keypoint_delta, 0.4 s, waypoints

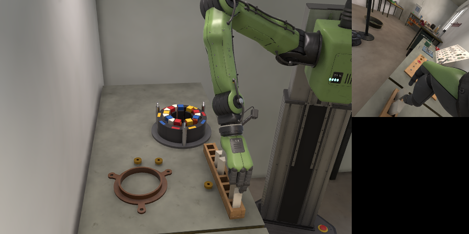R 185 611 688, 0 100 0, 18 0 -98, 15, tips 15 26 124, 15 69 126, 6 43 74, -10 41 66. Base. Camera 725, 1 50 86, 100 -2 0

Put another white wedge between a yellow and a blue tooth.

R500526500499500500499500500t500500500i500500500m500500500r500500500 B500500500
